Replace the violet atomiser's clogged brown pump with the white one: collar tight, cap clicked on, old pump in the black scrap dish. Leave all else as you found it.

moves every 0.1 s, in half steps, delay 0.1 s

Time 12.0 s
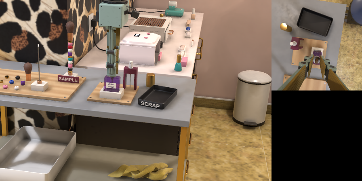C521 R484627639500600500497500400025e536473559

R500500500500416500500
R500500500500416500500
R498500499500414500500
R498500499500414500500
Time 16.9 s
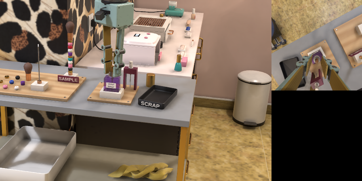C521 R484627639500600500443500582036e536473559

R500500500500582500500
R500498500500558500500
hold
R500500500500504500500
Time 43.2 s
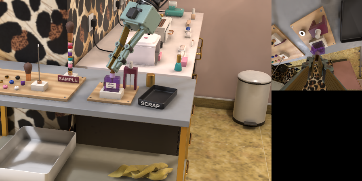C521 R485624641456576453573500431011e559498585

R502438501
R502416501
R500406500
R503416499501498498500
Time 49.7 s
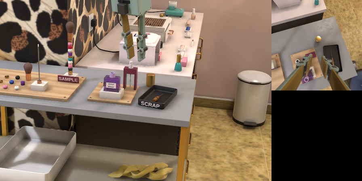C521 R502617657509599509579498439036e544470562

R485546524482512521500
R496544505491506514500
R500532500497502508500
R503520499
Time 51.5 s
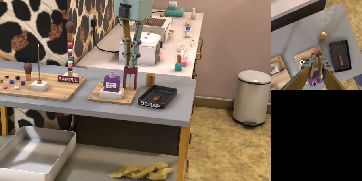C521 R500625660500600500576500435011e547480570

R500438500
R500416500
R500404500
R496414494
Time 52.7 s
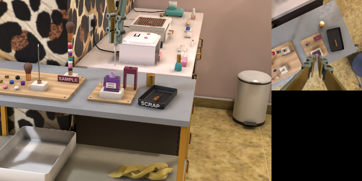C521 R485599640501600501573500432011e543460553

R496512494
hold
hold
R499510502
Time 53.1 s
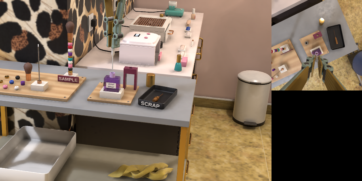C521 R484602639500600500573500431011e541460552

R499524502
R500548500
R500566500
R500576500
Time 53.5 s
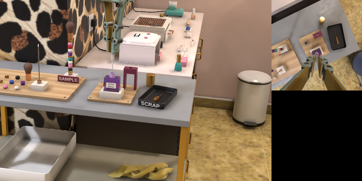C521 R484610639500600499573499431011e539465555

R500570500
R501552498
R500536500
R500520500
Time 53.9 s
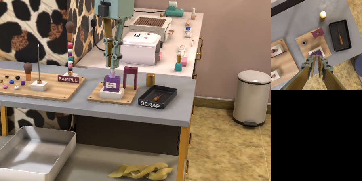C521 R484622639500600500573500431011e537470558

R500514500502500501519
hold
hold
hold
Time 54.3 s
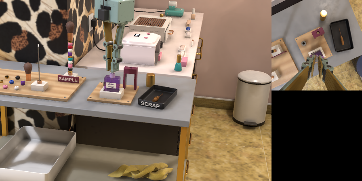C521 R484624639500600500573500432015e537471558

hold
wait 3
R500486500500500500516
R499472502
R499458508
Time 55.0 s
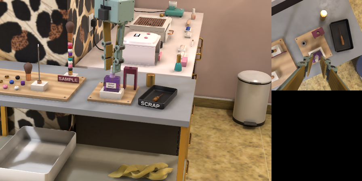C521 R484622639500600500573500432033e538469557

R496460518498502499500
R488478545
R481504572500502500500
R476540585500502500500
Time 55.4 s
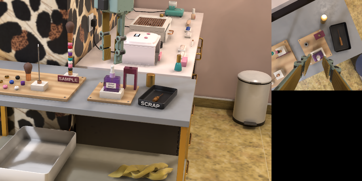C521 R483615643500600500572500431046e538470558

R478562581
R482580564502502501500
R487586542
R492570523
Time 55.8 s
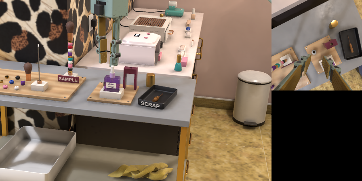C521 R479626658501600498571498430046e535490569

R497548509
R499522502
R500508500504502501500
hold
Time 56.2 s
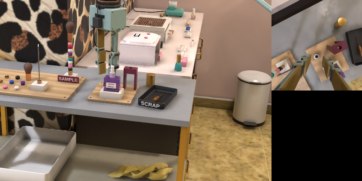C521 R478636661500600499571499430046e533498572

hold
R500514500
R500528500
R500544500
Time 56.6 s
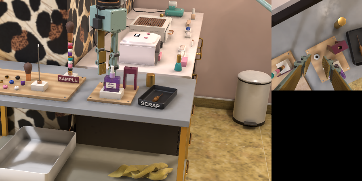C521 R478637661500600500570500429046e533498572

R500544500
R499534502
R500524500
hold
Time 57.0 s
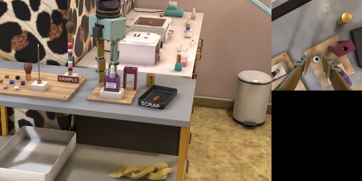C521 R478646662500600500571500429046e532504574

hold
hold
R500500500500500500460
R500502500500500500460
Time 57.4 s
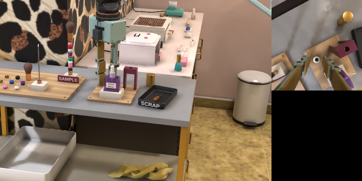C521 R478647661500600500571500429046e532504574

R500500500500500500460
R500500500500500500460
hold
hold
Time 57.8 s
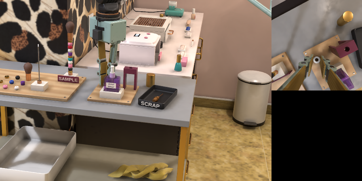C521 R478647661500600500571500429025e532504574

hold
hold
R500486500500502500500
R500468500500506500500
R501438496500514500500
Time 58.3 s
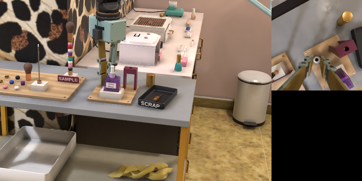C521 R478644661500600501569500428025e532502574

R504420489498522499500
R507404473498530499500
R510404459498534499500
R516412444498536499500
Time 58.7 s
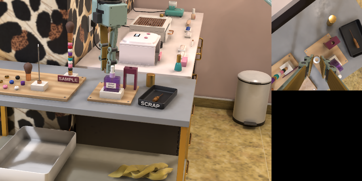C521 R479626657499600501554502416025e535486567

R518424432496536499500
R520448426496534499500
R519470428494532498500
R514496450494528498500
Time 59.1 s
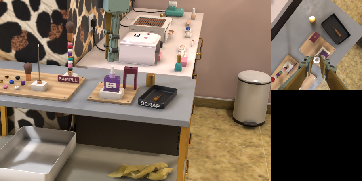C521 R483614642499600502531502405025e539468557

R506508472494522498500
R501514490
R501508496
hold
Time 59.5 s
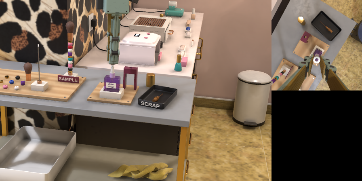C521 R484616639500600500522500402025e539467556

hold
R500502500
R500508500
R500512500500498500500
R500512500500492500500
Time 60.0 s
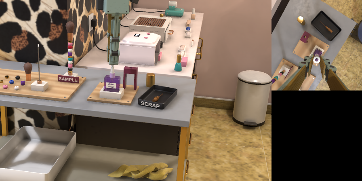C521 R484616639500600500522500402025e539467557

R500510500502484501500
R500510500502474501500
R500512500502466501500
R500512500500462500500
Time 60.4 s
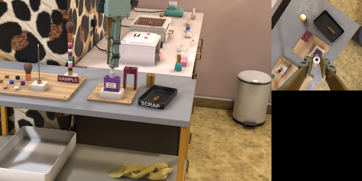C521 R484619639499600500535500407025e538468557

R501510498500460500500
R500506500500460500500
R500504500500460500500
R500506500500460500500
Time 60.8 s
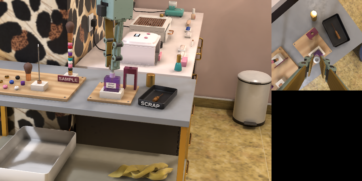C521 R484621639499600500558500418025e538469558

R500506500500462500500
R500506500500462500500
R500506500500460500500
R500508500500460500500
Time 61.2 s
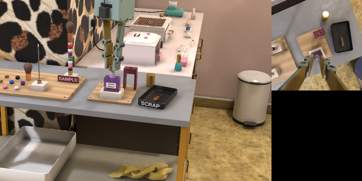C521 R484622639500600500578500438025e538470558

R500508500500460500500
R500506500502460501500
R500506500502460501500
R500504500500462500500
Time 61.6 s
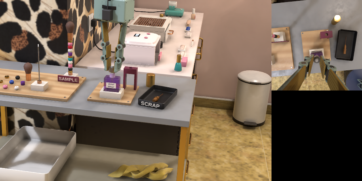C521 R484623639500600500593500463025e537471558

R500506500500462500500
R500506500500460500500
R500506500500460500500
R500506500500460500500
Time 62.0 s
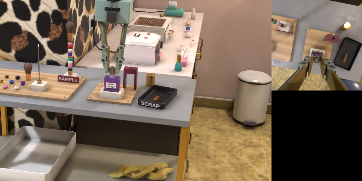C521 R484625639499600500600501495025e537471559

R500506500500460500500
R500506500500460500500
R500506500500466500500
R500504500500480500500
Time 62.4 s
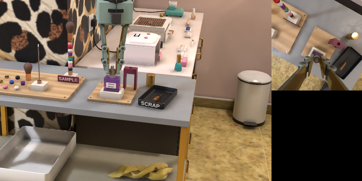C521 R484626639500600500597500524025e537472559

R500502500
hold
hold
R500502500500534500500
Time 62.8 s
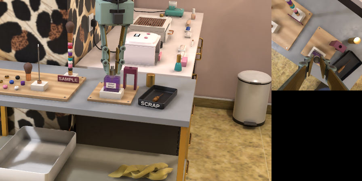C521 R484626639500600500596500529025e537472559

R500502500500568500500
R500502500500584500500
R500502500500584500500
R500502500500586500500
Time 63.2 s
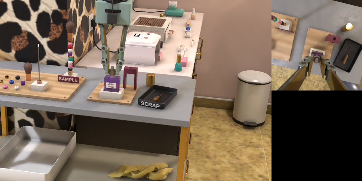C521 R484626639500600500597500477025e537472559

R500502500500586500500
R500502500500584500500
R500502500500584500500
R500502500500584500500
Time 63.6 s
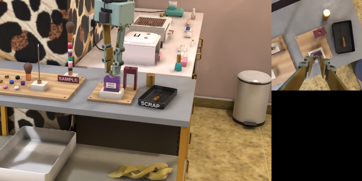C521 R484626639500600500572500431025e537472559

R500502500500586500500
R500502500500586500500
R500502500500584500500
R500502500500584500500
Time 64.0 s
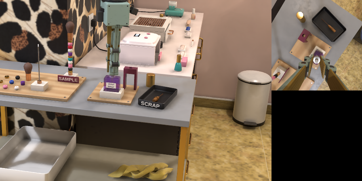C521 R484626639500600500519500402025e537472559

R500502500500584500500
R500502500499584502500
R500502500499582502500
R500502500500582500500
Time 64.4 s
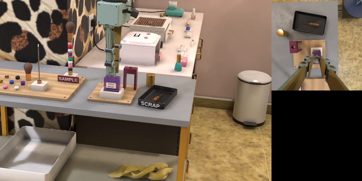C521 R484626639499600500453500412025e537472559

R498502499498584499500
R500502500498584499500
R500502500499584502500
R500502500500584500500
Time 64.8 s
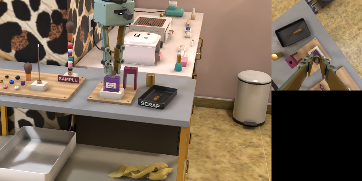C521 R484626639500600500415500448025e537472559

R500502500500584500500
R500502500500582500500
R500502500499582502500
R500502500499584502500
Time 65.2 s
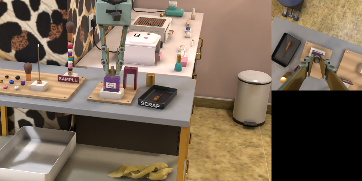C521 R484626638500600500401500513025e537472559

R500502500500584500500
R500502500500584500500
R500502500500584500500
R500502500499584502500
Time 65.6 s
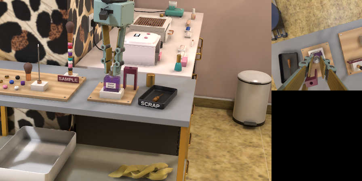C521 R484626639500600500421500562025e537472559

R500502500500584500500
R500502500500582500500
R500502500500582500500
R500502500500584500500
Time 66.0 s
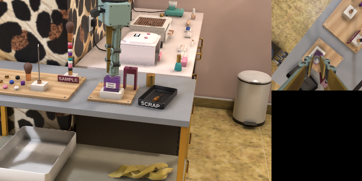C521 R484626639500600500477500597025e537472559

R500502500500584500500
R500502500500584500500
R500502500500584500500
R500502500500584500500
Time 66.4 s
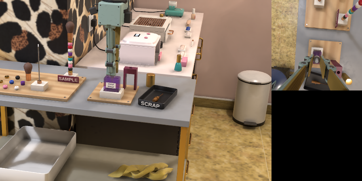C521 R484626639500600500538500593025e537472559

R500502500500572500511
R500502500500542500500
hold
hold
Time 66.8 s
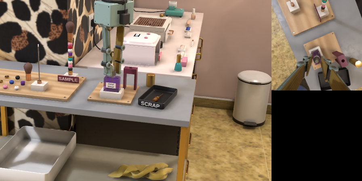C521 R484627639500600500567500575036e537473559

hold
hold
R500498500500466500500
R500498500500432500500
R500500500500414500500
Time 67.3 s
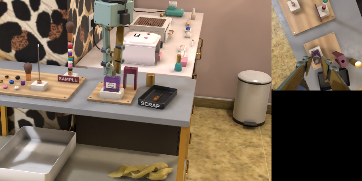C521 R484626639500600500554500584036e537472559

R500502500500414500500
R500500500500414500500
R500500500500414500500
R500500500500414500500
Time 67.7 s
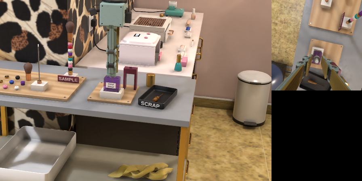C521 R484626639500600500494500600036e537472559

R500500500500414500500
R500500500500414500500
R500500500500416500500
R500500500500416500500
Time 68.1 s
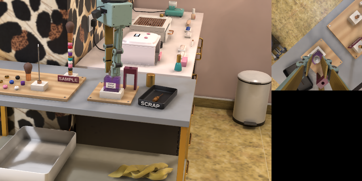C521 R484626639500600500443500582036e537472559

R500500500500416500500
R500500500500414500500
R500500500500414500500
R500500500500414500500
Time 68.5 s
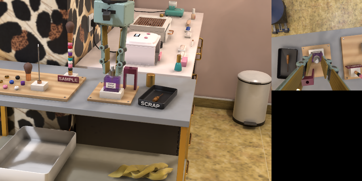C521 R484627639500600500404500527036e537472559

R500500500500414500500
R500500500500416500500
R500500500500416500500
R500498500500414500500
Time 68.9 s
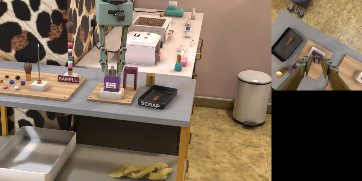C521 R484627639500600500404500474036e537472559

R500500500500414500500
R500500500500414500500
R500500500500416500500
R500502500500416500500
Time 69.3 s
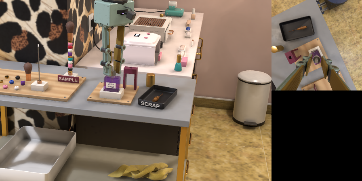C521 R484626639500600500443500418036e537472559

R500500500500416500500
R500500500502414501500
R500500500502414501500
R500500500500414500500
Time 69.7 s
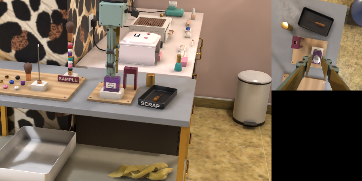C521 R484627639500600500501500400036e537472559

R500500500500416500500
R500500500500416500500
R500500500500428500500
R500500500500458500500
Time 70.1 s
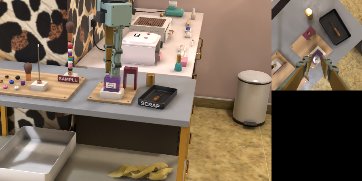C521 R484626639500600500552500415036e537472559

hold
hold
R500500500500502500464
hold
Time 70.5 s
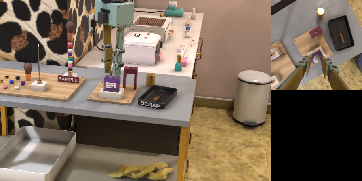C521 R484626638500600500567500426036e537472559

hold
hold
R500500500500514500500
R500500500500544500500
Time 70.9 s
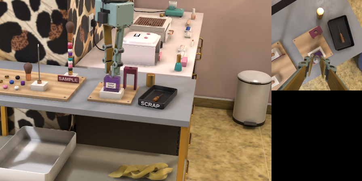C521 R484627638500600500567500426025e537472559

R500500500500572500500
R500500500500584500500
R500500500500586500500
R500500500500586500500
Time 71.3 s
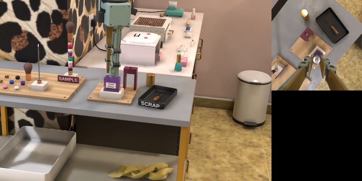C521 R484627639500600500522500402025e537472559

R500500500500586500500
R500500500500586500500
R500500500500584500500
R500500500500584500500
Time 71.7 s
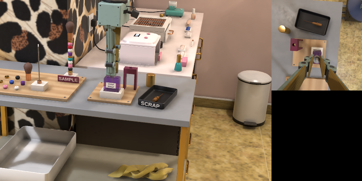C521 R484627639500600500461500408025e537472559

R500500500498586499500
R500500500498586499500
R500500500500586500500
R501500498500586500500
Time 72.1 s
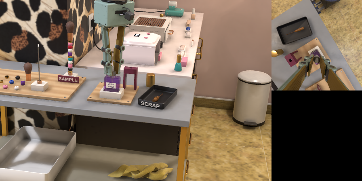C521 R484627639500600500415500448025e537472559

R500500500500584500500
R500500500500584500500
R500500500499586502500
R500500500499586502500
